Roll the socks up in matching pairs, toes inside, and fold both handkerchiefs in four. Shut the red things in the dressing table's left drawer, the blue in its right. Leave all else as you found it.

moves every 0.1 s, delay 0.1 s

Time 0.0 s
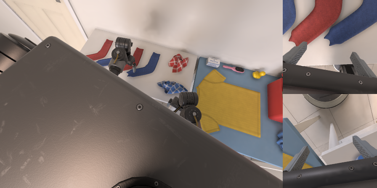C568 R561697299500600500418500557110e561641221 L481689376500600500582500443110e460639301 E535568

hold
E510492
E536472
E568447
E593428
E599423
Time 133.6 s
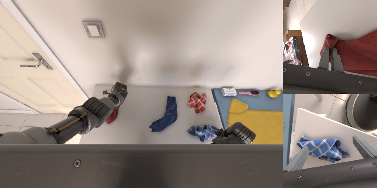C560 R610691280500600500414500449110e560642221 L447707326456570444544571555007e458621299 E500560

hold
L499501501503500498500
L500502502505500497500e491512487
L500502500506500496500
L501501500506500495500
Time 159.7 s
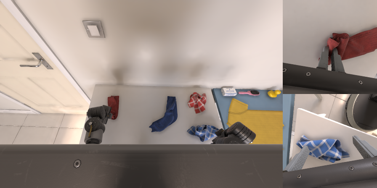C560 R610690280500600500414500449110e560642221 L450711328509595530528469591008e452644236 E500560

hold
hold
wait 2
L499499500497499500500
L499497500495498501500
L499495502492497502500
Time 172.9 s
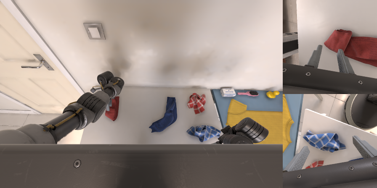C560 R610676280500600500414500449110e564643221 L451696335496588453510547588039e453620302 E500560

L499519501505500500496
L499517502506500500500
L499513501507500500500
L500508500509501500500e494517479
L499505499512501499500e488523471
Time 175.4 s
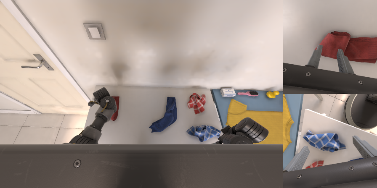C560 R610676280500600500414500449110e564643220 L449705330499600494512506599038e444641263 E500560

L499500490510501499500
L499500490511500499500
L499501493508500499500e509504474
Le499503485
hold
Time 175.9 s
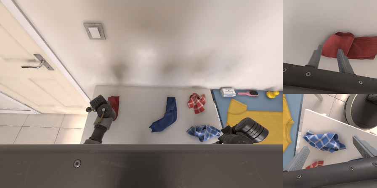C560 R610676280500600500414500449110e564643221 L449705327501600508513492599038e447644251 E500560

L499500500e493500493
L500500497504500499500e501501481
L500501494509500499500e515500471
L500501494509500499500e514500474
Le500501485
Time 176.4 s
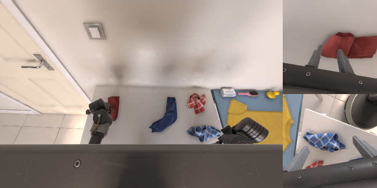C560 R610676280500600500414500449110e564643221 L449706325502599517513483598038e450644241 E500560

Le489502493
Le487501496
Le488500496
L500500499504500499500
L500501498509500498500
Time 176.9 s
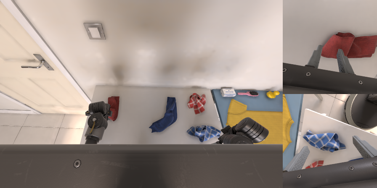C560 R610676280500600500414500449110e565643221 L449706325503598521512479597038e445644237 E500560

L501504498510500498500e515498480
L501508499508500499500e510499486
L500511501505500500500e507499493
L500512500
L499508500
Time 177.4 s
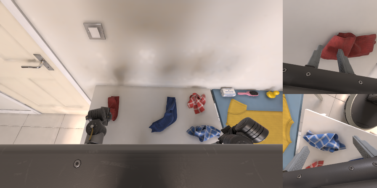C560 R610676280500600500414500449110e565643221 L449710325504595531512469594038e450644232 E500560

L500503500
hold
hold
hold
L500501500
L500502500
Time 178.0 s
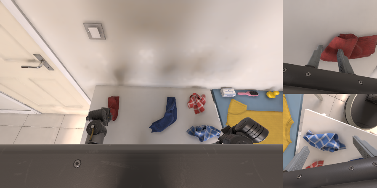C560 R610676280500600500414500449110e564643221 L449711325504595531512469594038e450644232 E500560

L500503500
L500503500
L500503500
L500503500
L500503500
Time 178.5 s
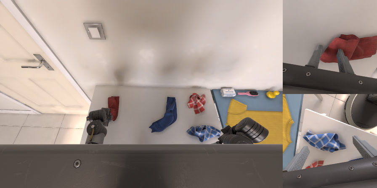C560 R610676280500600500414500449110e564643221 L449713325504595531512469594038e451644232 E500560

L500503500
L500503500
L500503500
L500503500
L500500500
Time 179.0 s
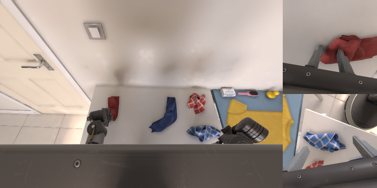C560 R610676280500600500414500449110e564643221 L449714325504595531512469594038e451644233 E500560

hold
hold
hold
hold
hold
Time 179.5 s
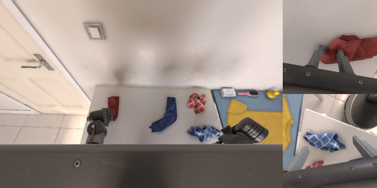C560 R610676280500600500414500449110e564643221 L449714325504595531512469594038e451644233 E500560

L500500501500500500493
L500500502500500500488
L500501503501500500500
L500501503503499499490
L500500502505499499500
L500499502508500499496
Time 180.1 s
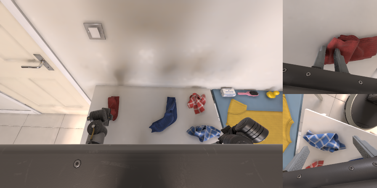C560 R610676280500600500414500449110e564643221 L449714326505594534511466593022e452643232 E500560

L500499503511500499500
L500499503513500499497
L500499502515500498500
L500499502516500498497
L500499501517500498500
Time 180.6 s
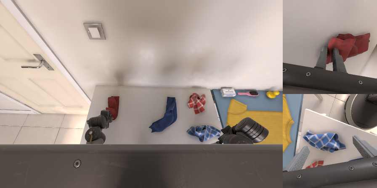C560 R610676280500600500414500449110e564643221 L449713328507583556510444582012e455642224 E500560

L500498501516500498500
L500499500510500499500
L500500500
hold
L500500501500500500494
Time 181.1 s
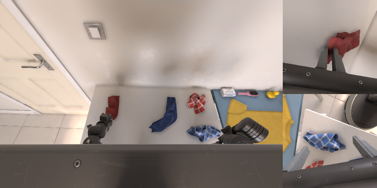C560 R610676280500600500414500449110e564643221 L449713328508573568509432573012e454641220 E500560

L500500500500500500494
L500500500500500500494
hold
hold
L500500500
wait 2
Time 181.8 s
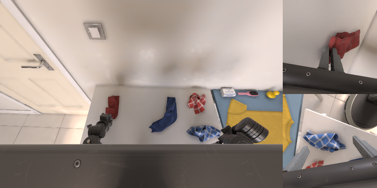C560 R610676280500600500414500449110e564643221 L449713328508573568509432573007e454641220 E500560

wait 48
L500499500498500500505
L500499499497500500508
L500498499496500500500
L500498499496500501507
L500498500496501501500
L500499499496501500500
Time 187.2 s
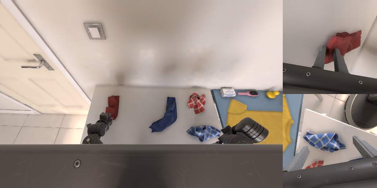C560 R610676280500600500414500449110e564643221 L449712328508578563510437577022e455641221 E500560

hold
hold
hold
L500497500497500501503e496501502
L500494500493500501505e494502504
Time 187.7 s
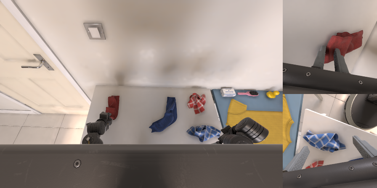C560 R610676280500600500414500449110e564643221 L449711327508580560510440579022e454642222 E500560

L499491501489499502500e496502510
L499489502486499502503
L500490503485500502500
L500492504484500502500
L500495504484500502500
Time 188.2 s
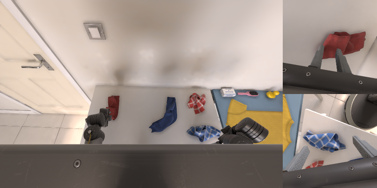C560 R610676280500600500414500449110e564643221 L449707328505591542511458590030e452643230 E500560

L500496505484500502500
L500497507484501502500
L499497509484501502503
L499498510484500502500
L499498511484500502504
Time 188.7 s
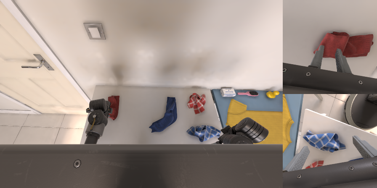C560 R610676280500600500414500449110e564643221 L449705332501599514513486598031e443644249 E500560

L500498512485501501500
L499498513485501501500
L500498511488500502500
L499498509491500502500
hold
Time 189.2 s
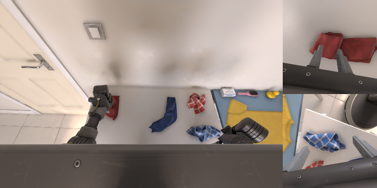C560 R610676280500600500414500449110e564643220 L449705337498599489514511598034e442640269 E500560

hold
hold
hold
L500502502499501500500
L500504504
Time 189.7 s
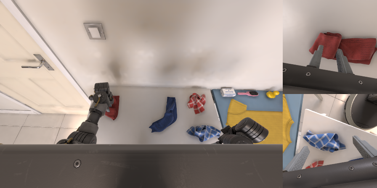C560 R610676280500600500414500449110e564643221 L448704338498599486514514598034e442639270 E500560

L499505506499501500500
L499506506499502499500
L499507505499503499500
L500508504499503500500
L500508503499502500500
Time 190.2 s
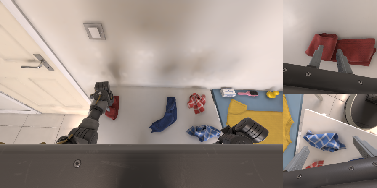C560 R610676280500600500414500449110e564643221 L448708341498599484517516597034e443638275 E500560

L500508502499501500500
L500509501
L500509500
L500507499
L499505500
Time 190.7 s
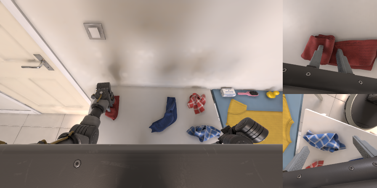C560 R610676280500600500414500449110e564643221 L448713342497598483519517597034e444637277 E500560

hold
L500501500
hold
hold
L499501498500501501493
L498501497500501501488
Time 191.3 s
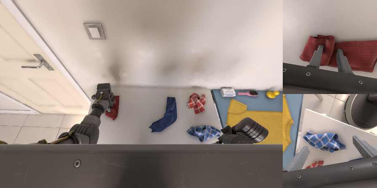C560 R610676280500600500414500449110e564643221 L448713341496598483519517597029e444637277 E500560

L498501497
L499500497500500500495
L499501497
L499501497500500500496
L500501497
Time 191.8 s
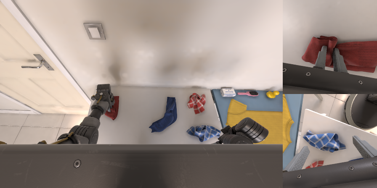C560 R610676280500600500414500449110e564643221 L447713340496598483519517597014e444637275 E500560

L500501497500500500497
hold
hold
L500501500500500500494
L500501499500500500494
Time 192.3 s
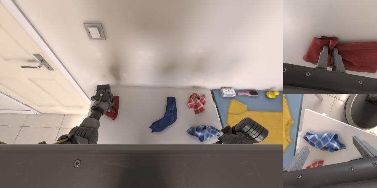C560 R610676280500600500414500449110e564643221 L447713339496598483519517597007e444638275 E500560

hold
hold
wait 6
L500498499
L500494499500501500500
L500492499500503500500
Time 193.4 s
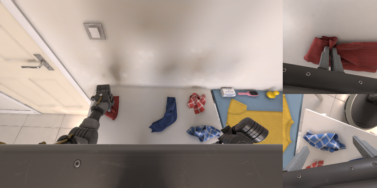C560 R610676280500600500414500449110e564643221 L447712339496598483520517596007e443638274 E500560

L500491498500504500500
L499494497499506500500
L499497496499509500500
L499498495500511500500
L498499494500511499500
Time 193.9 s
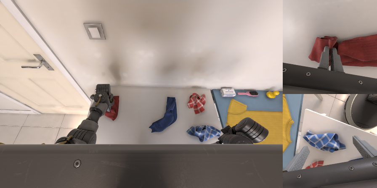C560 R610676280500600500414500449110e564643221 L447709337494598483533518593006e441639271 E500560

L498500493500511499500
L499500492500511500500
L499500493500511500500
L499500493500511500500
L498500493500511500500
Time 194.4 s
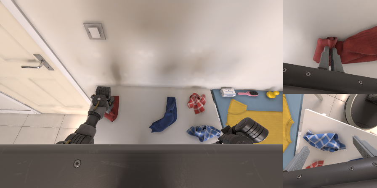C560 R610676280500600500414500449110e564643221 L446709333491598485551517584006e439641266 E500560

L498501494500511500500
L498502494500511500500
L499502494500511500500
L498502494500510500500
L498503494500510500500
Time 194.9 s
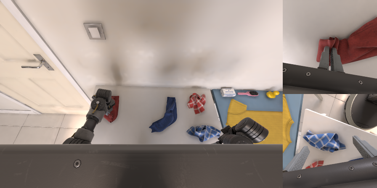C560 R610676280500600500414500449110e564643221 L445710330488598487567518572006e436642262 E500560

L498503495500508500500
L499502497500506500500
hold
hold
L500500500500501500500
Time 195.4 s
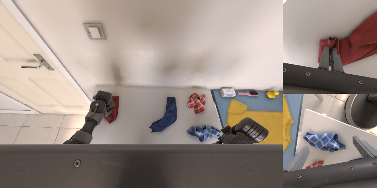C560 R610676280500600500414500449110e564643221 L444711329487598488573518566006e435642261 E500560

hold
L499500499
L498496498499500500500
L497493496499499500500
L496490494499499501500
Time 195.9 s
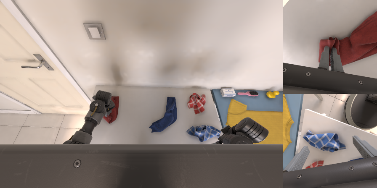C560 R610676280500600500414500449110e564643221 L444709328487598488573518566006e435642260 E500560

L494489491498499502500
L493489490496499504500
L492492489494498506500
L493494491493497507500
L494496492492497508500
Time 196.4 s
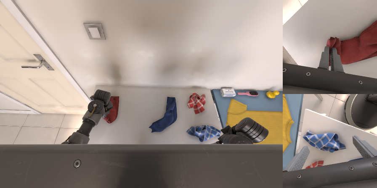C560 R610676280500600500414500449110e564643221 L440704323478595478568531566006e431642260 E500560

L497498496492498508500
L501500500492498507500
L505502503492498507500
L507502506492497507490
L508503507493497507500
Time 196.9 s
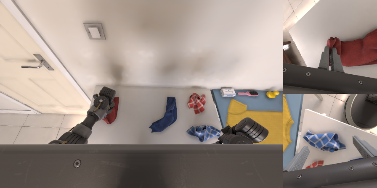C560 R610676280500600500414500449110e564643221 L441705323468588465561548564006e433639271 E500560

L509504507493498507500
L508504507492498507500
L507504507492498507500
L506506506492499507500
L506507505493500506500
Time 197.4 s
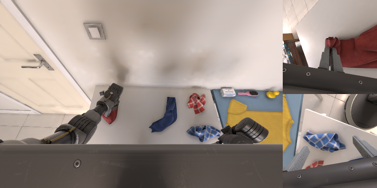C560 R610676280500600500414500449110e564643221 L445708327457575450550566556006e444631287 E500560

L505506504494500505500
L503504502496500504500
L501502500498500502500
hold
hold
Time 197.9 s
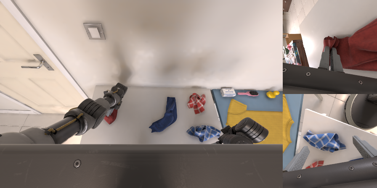C560 R610676280500600500414500449110e564643221 L446709328454571447547570553006e453623298 E500560

hold
L499499500501502499500
L498497499504503496500
L496495496506504494500
L494494494507506493500
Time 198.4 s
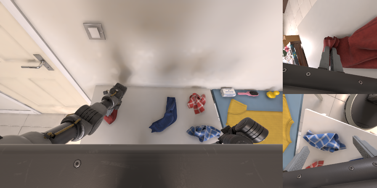C560 R610676280500600500414500449110e564643220 L445708327456576453553565555006e445630289 E500560

L493494493508507492500
L493496493509506491500
L493499493509506490500
L492501493508506490500
L489502492508505490500
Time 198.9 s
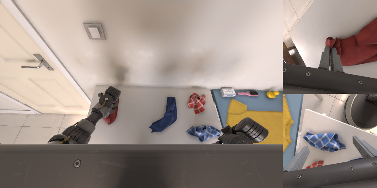C560 R610676280500600500414500449110e564643221 L441707323467590472570544557005e433639270 E500560

L488502491508504490500
L489502491508504490500
L490503492508504490500
L492505494509504490500
L495507496508503490500
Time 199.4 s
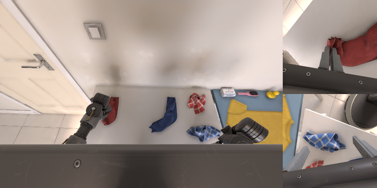C560 R610676280500600500414500449110e564643221 L436709319483598488580521556005e429643253 E500560

L498509497507501491500
L499510499505500493500
hold
L500502500
hold
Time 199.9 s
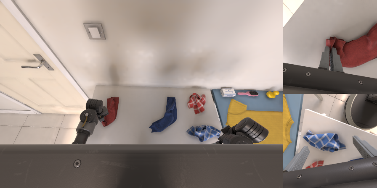C560 R610676280500600500414500449110e564643221 L436712319491599493582511557005e432644246 E500560

hold
L501500501501500499510
L503500502
L503499502501500499500
L503499502501500499507
L503500502501500499500
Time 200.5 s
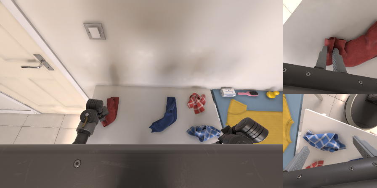C560 R610676280500600500414500449110e564643221 L437711320492600495582509557021e434644246 E500560

L504500502501500499508
L503499502501500499500
L503499502501500499500
hold
hold
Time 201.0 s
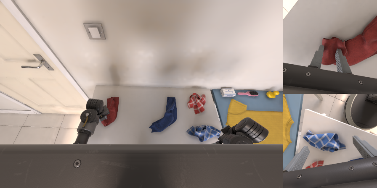C560 R610676280500600500414500449110e564643221 L438711321494600496582507557030e435644246 E500560

hold
L500497500501500499500
L500493501501500497504
L501489501502500496500
L501488500503500496505
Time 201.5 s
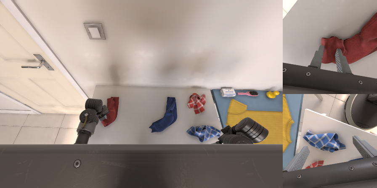C560 R610676280500600500414500449110e564643221 L439708321498600498582503557035e438644245 E500560

L498489498502500496500
L495491497502500497500
L491493494502500498500
L488495492501500498500
L489497492501500498500
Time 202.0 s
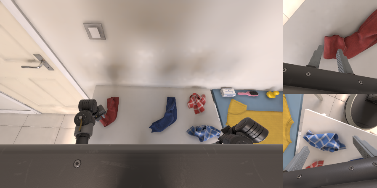C560 R610676280500600500414500449110e564643221 L435704319504600502582496557035e443644241 E500560

L492498494
L496499496
hold
L499500500
hold
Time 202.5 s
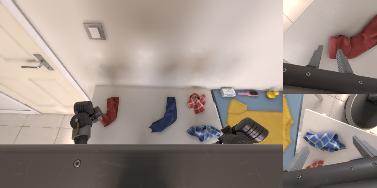C560 R610676280500600500414500449110e564643221 L433703317504600503582495557035e445644239 E500560

hold
hold
Le503500504
hold
Le503500507
hold
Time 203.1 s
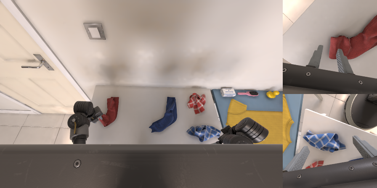C560 R610676280500600500414500449110e564643221 L433703317504600503582495557035e445644241 E500560

Le502500509
hold
L501500500500500499500e501499510
L502500500501499498500e504499507
L503501499503497497500e508499501
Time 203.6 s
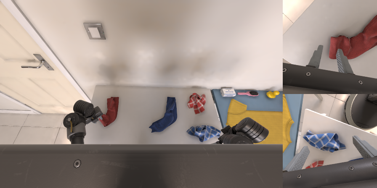C560 R610676280500600500414500449110e564643221 L433703317505600504582494557035e446644245 E500560

L506503498504495494500
L507504498505494493500
L507505499506494493500
L505507500506494493500
L502510501504496495500
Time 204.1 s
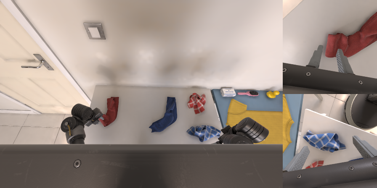C560 R610676280500600500414500449110e564643221 L436705316515598513575480563035e452644242 E500560

L500512501502498498500
L500512500
L500510499
L500506499
hold
